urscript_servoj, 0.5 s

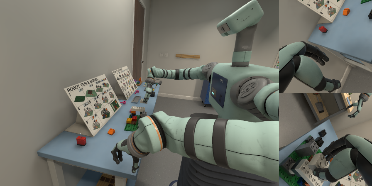R joints 55 60 -43 110 113 -73 -28, 467 -139 146, 26 3 -97, -10 100 0, 26, tips 12 20 104, 17 58 105, 3 58 105. L joints 36 101 -45 117 98 -39 19, 442 372 134, 0 0 -100, -91 42 0, 46, tips 13 -10 104, 17 -68 105, 3 -68 105. Torso joints 256. Base. Camera 354 668 483, 18 -92 -33, -98 -21 5
servoj([0.9614, 1.0548, -0.7577, 1.9265, 1.9695, -1.2822, -0.4830]) # right
rq_move(174) # right
set_thumb([0.012, 0.020, 0.104]) # right
set_index([0.017, 0.058, 0.105]) # right
set_middle([0.003, 0.058, 0.105]) # right
servoj([0.6324, 1.7626, -0.7909, 2.0404, 1.7067, -0.6752, 0.3249]) # left
rq_move(110) # left
set_thumb([0.013, -0.010, 0.104]) # left
set_index([0.017, -0.068, 0.105]) # left
set_middle([0.003, -0.068, 0.105]) # left
set_torso([0.256])
set_base([0.000, 0.000, 0.0000])

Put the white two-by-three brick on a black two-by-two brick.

servoj([1.0965, 0.7845, -0.9100, 1.8643, 1.7233, -1.2577, -0.2386]) # right
rq_move(220) # right
set_thumb([0.015, 0.048, 0.094]) # right
set_index([0.017, 0.040, 0.099]) # right
set_middle([0.004, 0.047, 0.101]) # right
servoj([0.6318, 1.7640, -0.7908, 2.0416, 1.7070, -0.6735, 0.3244]) # left
set_base([0.000, 0.000, -0.0001])
